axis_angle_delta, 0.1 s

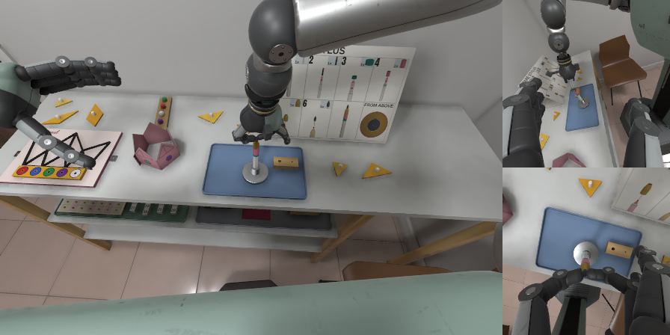R 509 -46 167, 24 4 -97, 20 -98 1, 3, tips 0 -13 128, 23 78 145, 0 8 130, -23 78 145. L 405 224 362, -4 -93 -36, -90 19 -40, 126, tips 0 76 145, 23 -74 147, 0 -74 147, -23 -74 147. Camera 125 -3 604, 56 -4 -83, -7 -100 0

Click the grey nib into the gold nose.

right position: 0.0 0.0 0.0; rotation: -0.42 -0.62 -0.66 0.2; gripper: 0.5; thumb: 0.0 -0.1 0.0; index: 0.0 0.1 0.0; middle: 0.0 0.1 0.0; ring: 0.0 0.0 -0.1
left position: 0.0 0.0 0.0; rotation: 0.97 -0.23 0.01 0.1
